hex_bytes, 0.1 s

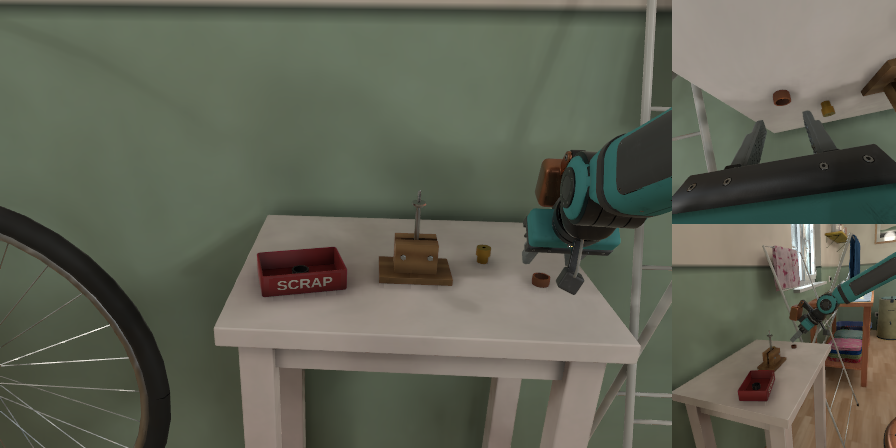R 324 361 760, 6 71 70, -100 0 9, 52. Camera 1214, 0 38 93, 100 -1 0

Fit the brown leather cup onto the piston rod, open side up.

81B807850800800800873
